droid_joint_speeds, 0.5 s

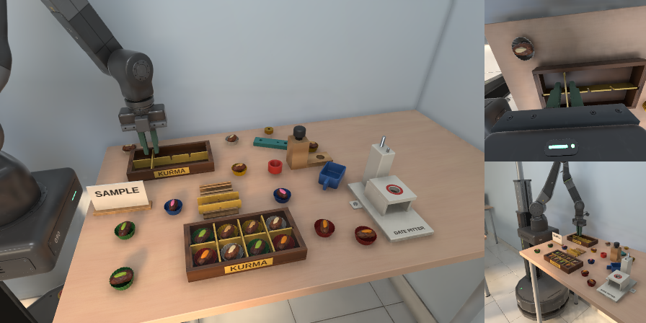R joints -43 37 116 0 27 -47, 352 181 848, 0 0 -100, 100 0 0, 16. Torso joints 464. Base. Camera 475 -540 1286, 15 80 -58, 98 -20 -2

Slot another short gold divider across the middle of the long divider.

[0.25, -0.09, -0.07, 0.00, 0.15, 0.24, 0.85, 0.000, 0.000, 0.000, 0.000]
